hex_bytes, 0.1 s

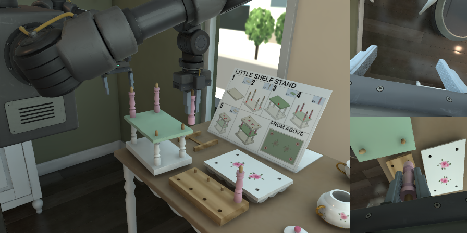R 55 341 884, 1 100 0, 85 -1 53, 21. L -243 405 1291, 12 98 -16, -80 0 -61, 110. Base. Camera 567, 0 38 92, 100 -1 0

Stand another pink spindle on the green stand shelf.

8777FF7EF800800800FE5800800800800800800000800800800
